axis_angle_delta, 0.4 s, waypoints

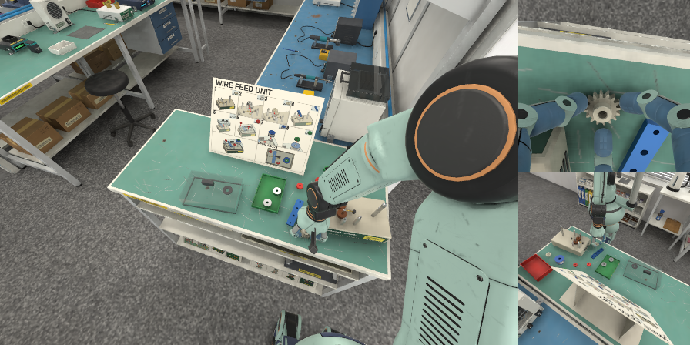R 321 156 840, 0 1 -100, 38 93 1, 34, tips 0 -25 147, 22 12 146, -22 12 146. Base. Camera 41 232 1525, 55 18 -82, 31 -95 0

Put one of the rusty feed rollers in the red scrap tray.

position: 0.7 -0.9 5.4; rotation: 0.01 -0.03 1.00 3.5; gripper: 2.5; thumb: 0.0 0.5 0.0; index: -0.4 -0.2 0.0; middle: 0.4 -0.2 0.0
